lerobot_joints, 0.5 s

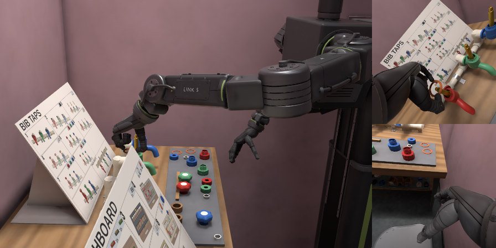R joints -54 2 10 136 24 -55 30, 207 -197 -24, -3 54 -84, 84 -44 -31, 81, tips 13 -10 103, 18 89 104, 3 90 105, -11 90 102, -24 88 86. L joints 84 44 -95 90 69 -47 29, 613 167 168, 0 0 -100, -91 42 0, 20, tips 13 -15 91, 14 -58 92, 5 -38 54, -9 -35 47, -18 -35 43. Torso joints 758. Camera 573 1100 570, -10 -94 -33, -99 10 3
{"right_j1.pos": -54.0, "right_j2.pos": 2.3, "right_j3.pos": 9.9, "right_j4.pos": 135.9, "right_j5.pos": 24.1, "right_j6.pos": -55.0, "right_j7.pos": 30.3, "right_grip.pos": 100, "right_thumb_x.pos": 12.6, "right_thumb_y.pos": -10.4, "right_thumb_z.pos": 103.3, "right_index_x.pos": 17.7, "right_index_y.pos": 89.0, "right_index_z.pos": 104.3, "right_middle_x.pos": 3.3, "right_middle_y.pos": 89.6, "right_middle_z.pos": 105.3, "right_ring_x.pos": -10.5, "right_ring_y.pos": 89.9, "right_ring_z.pos": 102.2, "right_little_x.pos": -23.7, "right_little_y.pos": 87.8, "right_little_z.pos": 85.8, "left_j1.pos": 84.5, "left_j2.pos": 44.5, "left_j3.pos": -95.1, "left_j4.pos": 89.8, "left_j5.pos": 68.7, "left_j6.pos": -47.2, "left_j7.pos": 28.6, "left_grip.pos": 25, "left_thumb_x.pos": 13.5, "left_thumb_y.pos": -15.2, "left_thumb_z.pos": 91.2, "left_index_x.pos": 14.4, "left_index_y.pos": -58.3, "left_index_z.pos": 92.0, "left_middle_x.pos": 5.2, "left_middle_y.pos": -37.7, "left_middle_z.pos": 53.8, "left_ring_x.pos": -8.6, "left_ring_y.pos": -35.5, "left_ring_z.pos": 47.4, "left_little_x.pos": -18.4, "left_little_y.pos": -35.1, "left_little_z.pos": 43.2, "t1.pos": 758.4}

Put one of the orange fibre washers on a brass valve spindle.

{"right_j1.pos": -54.0, "right_j2.pos": 2.3, "right_j3.pos": 9.9, "right_j4.pos": 135.9, "right_j5.pos": 24.1, "right_j6.pos": -55.0, "right_j7.pos": 30.3, "right_grip.pos": 100, "right_thumb_x.pos": 12.5, "right_thumb_y.pos": -10.3, "right_thumb_z.pos": 103.3, "right_index_x.pos": 17.8, "right_index_y.pos": 89.0, "right_index_z.pos": 104.3, "right_middle_x.pos": 3.3, "right_middle_y.pos": 89.6, "right_middle_z.pos": 105.3, "right_ring_x.pos": -10.6, "right_ring_y.pos": 89.9, "right_ring_z.pos": 102.2, "right_little_x.pos": -23.7, "right_little_y.pos": 87.8, "right_little_z.pos": 85.8, "left_j1.pos": 79.2, "left_j2.pos": 43.0, "left_j3.pos": -95.9, "left_j4.pos": 86.9, "left_j5.pos": 64.5, "left_j6.pos": -42.6, "left_j7.pos": 29.7, "left_grip.pos": 6, "left_thumb_x.pos": 13.4, "left_thumb_y.pos": -17.3, "left_thumb_z.pos": 90.0, "left_index_x.pos": 14.8, "left_index_y.pos": -53.1, "left_index_z.pos": 90.1, "left_middle_x.pos": 5.2, "left_middle_y.pos": -37.7, "left_middle_z.pos": 53.7, "left_ring_x.pos": -8.6, "left_ring_y.pos": -35.6, "left_ring_z.pos": 47.2, "left_little_x.pos": -18.1, "left_little_y.pos": -35.1, "left_little_z.pos": 43.1, "t1.pos": 758.4}
